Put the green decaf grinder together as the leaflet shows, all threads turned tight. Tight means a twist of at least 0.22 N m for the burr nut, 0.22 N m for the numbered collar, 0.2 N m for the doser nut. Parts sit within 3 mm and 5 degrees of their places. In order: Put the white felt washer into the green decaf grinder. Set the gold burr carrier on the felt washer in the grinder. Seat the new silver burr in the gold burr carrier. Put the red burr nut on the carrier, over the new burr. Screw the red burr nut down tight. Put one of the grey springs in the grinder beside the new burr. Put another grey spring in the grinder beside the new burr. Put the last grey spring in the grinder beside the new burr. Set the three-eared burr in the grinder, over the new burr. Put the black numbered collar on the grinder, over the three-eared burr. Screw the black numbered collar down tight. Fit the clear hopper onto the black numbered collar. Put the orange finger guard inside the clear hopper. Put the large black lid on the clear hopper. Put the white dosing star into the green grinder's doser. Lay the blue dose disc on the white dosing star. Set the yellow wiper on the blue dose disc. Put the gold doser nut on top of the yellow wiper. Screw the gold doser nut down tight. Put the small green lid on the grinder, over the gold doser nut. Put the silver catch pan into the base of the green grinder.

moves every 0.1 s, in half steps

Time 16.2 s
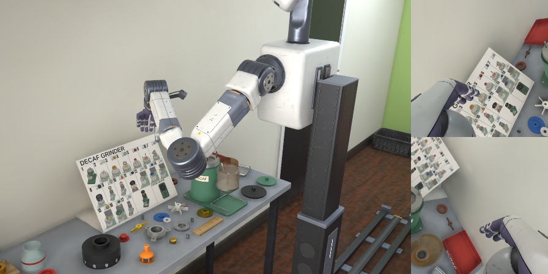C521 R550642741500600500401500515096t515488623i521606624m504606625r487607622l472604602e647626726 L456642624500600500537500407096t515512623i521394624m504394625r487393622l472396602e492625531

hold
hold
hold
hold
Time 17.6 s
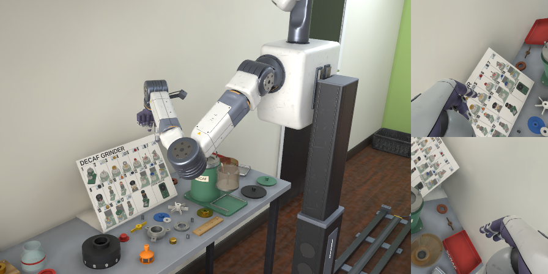C521 R550642741500600500401500515096t515488623i521606624m504606625r487607622l472604602e647626726 L456642624500600500537500407072t515512623i515395624m506456579r490460570l479462567e492625531

Lm500500494l500500491
Lr500500498
Lt500499501i500502501r500500497l500500496
L501508502500498500500t500488501i500517499
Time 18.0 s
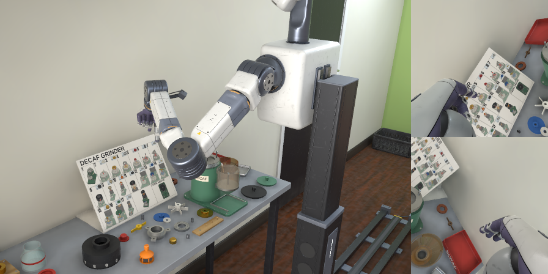C521 R550642741500600500401500515096t515488623i521606624m504606625r487607622l472604602e647626726 L456642624500600500537500407071t515512623i515396624m506456574r490460567l479461561e492625531

L504522502500494500500
L508546504502484499500t500487501i500513495
L509568505500476497500i501513483
L512586508500466497500t500496497i501511485
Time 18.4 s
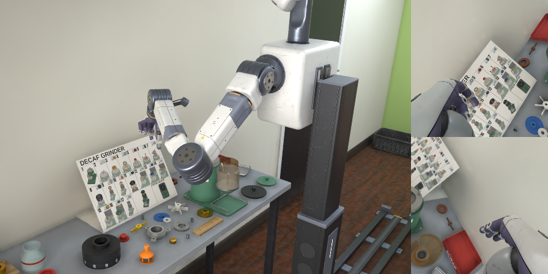C521 R550642741500600500401500515096t515488623i521606624m504606625r487607622l472604602e647626726 L457649625501600501545500411046t515497625i515417618m506456574r490460566l479461560e496629531

L513598510502458496500t500494493i500505491
L515604509503452497500t500489485i500502497
L516608507503448498500t500489484i500501499e587572532
L516606507503446498500t500491494i500502499e595572542
